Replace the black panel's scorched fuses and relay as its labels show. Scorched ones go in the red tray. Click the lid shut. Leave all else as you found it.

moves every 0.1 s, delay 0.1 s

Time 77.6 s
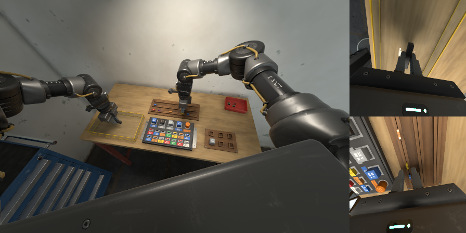C555 R513659371500600500516500599020e561559350 L408658348500600500515500599013e386552303 E486556

R500523500
R500520500
R500513500
hold
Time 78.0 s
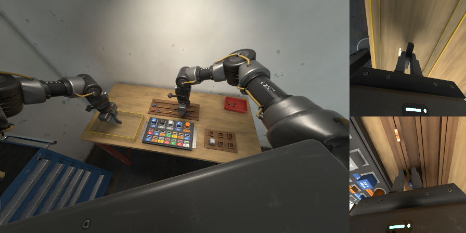C555 R512666371500600500516500599020e560565349 L408658348500600500515500599013e386552303 E486556

hold
R501499499
hold
R500499500500500501480
R500500500
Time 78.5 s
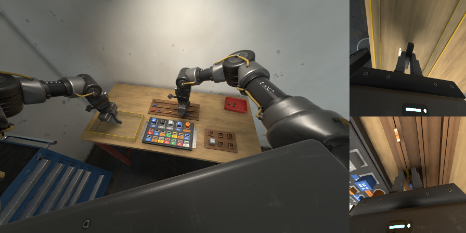C555 R513666371500600500515500599020e560565349 L408658348500600500515500599013e386552303 E486556

R500500499500500500500
hold
hold
hold
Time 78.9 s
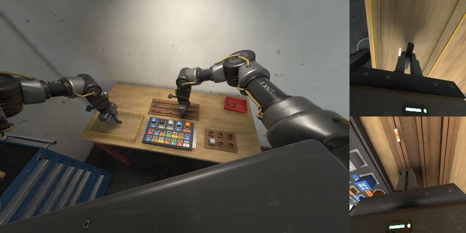C555 R513667370500600500515500599004e560565349 L408658348500600500515500599013e386552303 E486556

R500495500
R500488500
R500477499
R500468498
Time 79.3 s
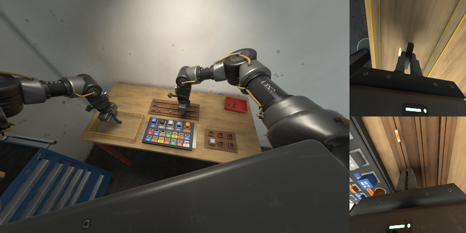C555 R513663370500600500515500599004e561562350 L408658348500600500515500599013e386552303 E486556

R497465495
R493472488
R485483477
R476492466e486496500
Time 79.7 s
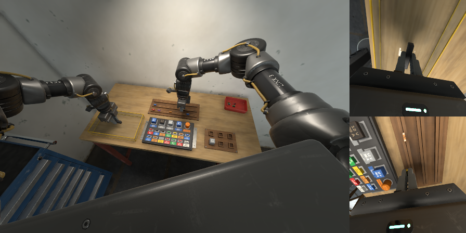C555 R511652368500600500516500599004e562556350 L408658348500600500515500599013e386552303 E486556

R470498457e479499499
R466500452
R465500451
R466500451
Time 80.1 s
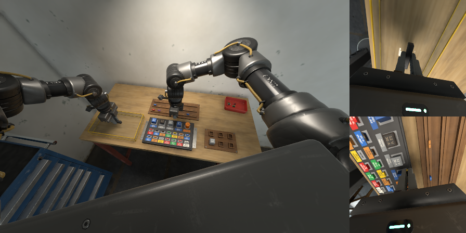C555 R497651349500600500516500599004e552556350 L408658348500600500515500599013e386552303 E486556

R466500451
R467500452e459496492
R471501457e460494491
R478503467e470497492
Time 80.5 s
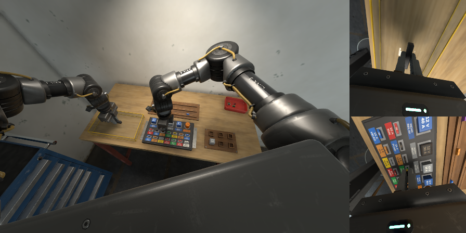C555 R486651332500600500515500599004e541557348 L408658348500600500515500599013e386552303 E486556

R484508477
R491515485
R496520493
R499521498
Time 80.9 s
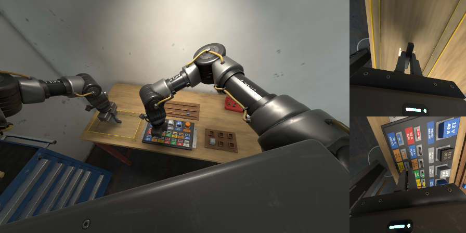C555 R480654324500600500515500599004e531557345 L408657348500600500515500599013e386551303 E486556

R500516499
R500508500
hold
hold
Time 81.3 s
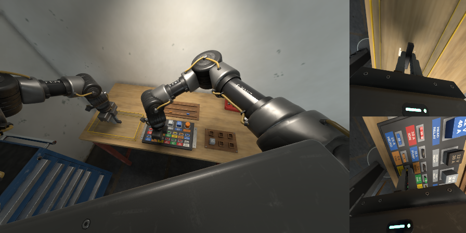C555 R480660323500600500515500599004e530562344 L408657348500600500515500599013e386551303 E486556

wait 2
R500503499
R501507499
R503508499
R505506499
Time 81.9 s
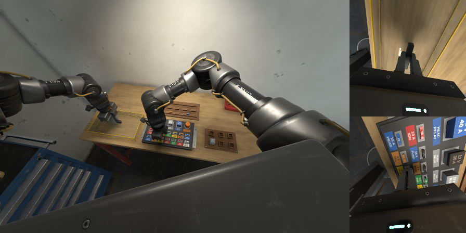C555 R480661323500600500515500599004e530563344 L408657348500600500515500599013e386551303 E486556

R501506500
R496507500500500500500
R499508500
R503509499
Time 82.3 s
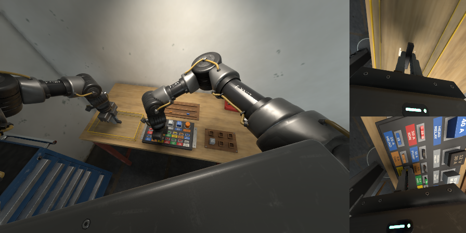C555 R480662324500600500515500599004e529564344 L408657349500600500515500599013e385551304 E486556

R502510499
R499512500
R499509500
R500508500
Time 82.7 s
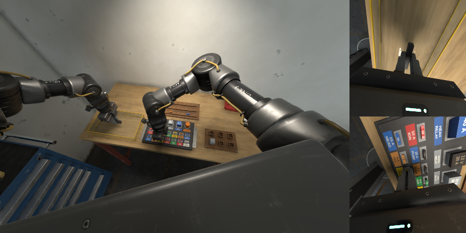C555 R480663324500600500515500599004e530565344 L408657349500600500515500599013e385551304 E486556

R500503500
R500499500
R500498500
hold
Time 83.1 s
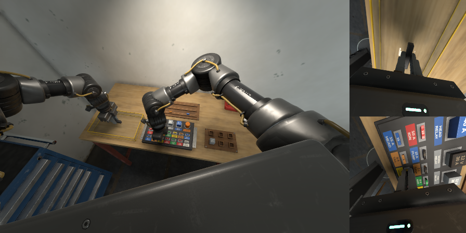C555 R480663323500600500515500599004e530565343 L408657348500600500515500599013e386551303 E486556

R500497500
hold
hold
R500497500500500500516
hold
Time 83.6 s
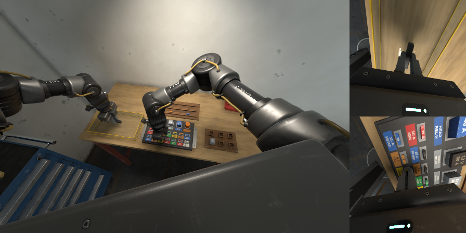C555 R480663323499600500515500599004e530565343 L408657348500600500515500599013e386551303 E486556

hold
hold
R501501499
hold
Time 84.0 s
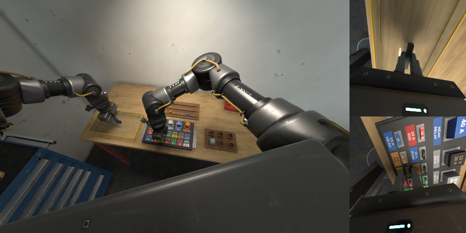C555 R480662324499600500515500599020e530564344 L408657348500600500515500599013e385551303 E486556

R501496500
R501488501
R502484507
R503487516
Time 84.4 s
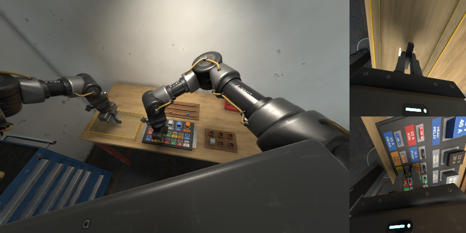C555 R480660324499600500515500599020e531563344 L408657348500600500515500599013e386551303 E486556

R505494523
R505503525
R504510520
R502515511
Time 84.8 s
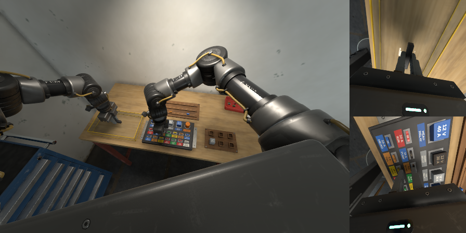C555 R482658332499600500515500599020e534561345 L408657348500600500515500599013e385551303 E486556

R501514503
hold
hold
hold
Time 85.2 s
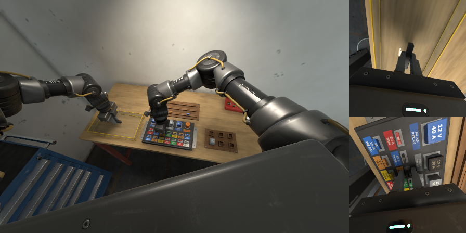C555 R482662334500600500515500599020e534563345 L408657348500600500515500599013e386551303 E486556

R500500500500500500480
hold
hold
hold
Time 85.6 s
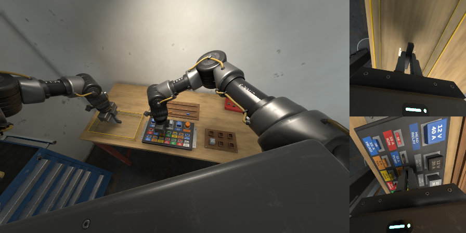C555 R482662334500600500515500599004e534563345 L408657348500600500515500599013e385551303 E486556

R501498500
R501492500
R501484500
R501473500
R503466501
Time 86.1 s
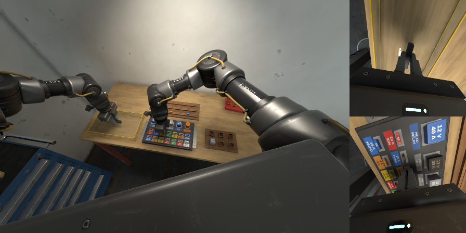C556 R482661334500600499515501599004e535562345 L408657348500600500515500599013e386551303 E486556

R510475503
R519485508
R533494517501500499500
R545498522
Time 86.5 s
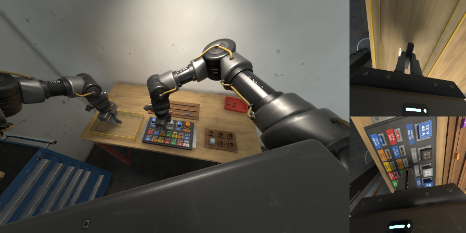C555 R487650337499600500515500599004e542554349 L408657348500600500515500599013e386551304 E486556

R553499525502500500500
R555499525
R555500525501500499500e551493502
R555500525501500498500e549493499
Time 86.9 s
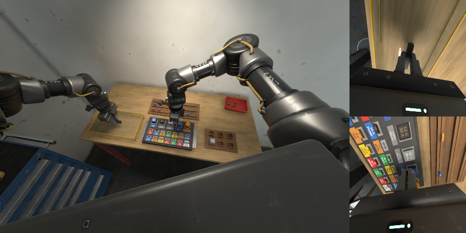C555 R504650345500600502515498599004e558553350 L408657348500600500515500599013e385551303 E486556

R555500526502500499500e549491498
R554500526502500499500
R556500526
R555500525501500499500
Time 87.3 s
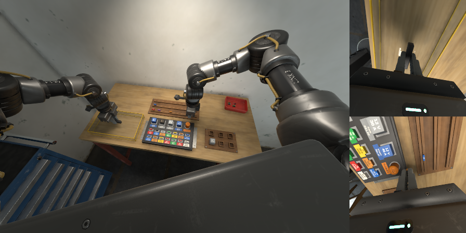C555 R526650356501600504515496599004e577550349 L408657348500600500515500599013e386551303 E486556

R555500526502500500500
R554500526502500499500
R554500526502500499500
R554499526
